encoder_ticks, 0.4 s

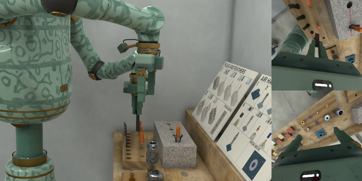R joints 96 29 -104 92 -114 94 -146, 471 -131 344, 0 0 -100, 0 100 0, 110. L joints 14 34 -27 116 91 -137 -22, 348 238 200, 1 -4 -100, 93 -37 3, 12. Torso joints 557. Base. Camera 722 -1196 548, -25 95 -17, 96 26 3
3140,2374,866,3090,753,3117,384,110,2212,2432,1743,3370,3087,495,1802,12,557,0,0,2048

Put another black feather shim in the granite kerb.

3141,2374,866,3090,753,3118,383,110,2312,2426,1772,3241,3118,512,2222,0,557,0,0,2048
